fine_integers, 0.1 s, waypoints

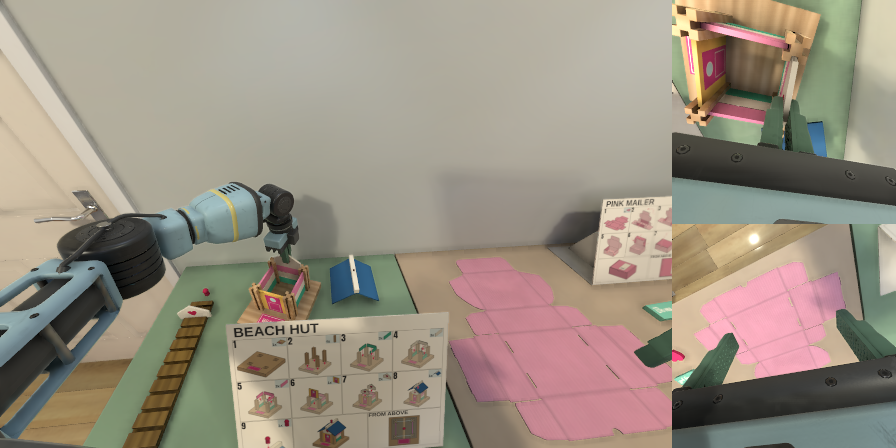R 324 -468 333, 1 -1 -100, 1 100 -1, 110. L 624 201 154, 0 -1 -100, 98 -20 0, 5. Base. Head 5 38. Camera 157 8 662, 79 7 -62, 9 -100 0
32362,-46822,33269,111,31335,-97,11000,62370,20138,15361,24342,19811,-71,501,0,0,0,884,6628

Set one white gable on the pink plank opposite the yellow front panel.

32430,-46810,33322,5,31409,1,11000,62356,20137,15299,24230,19927,-46,2001,-5,-11,-3,878,6629
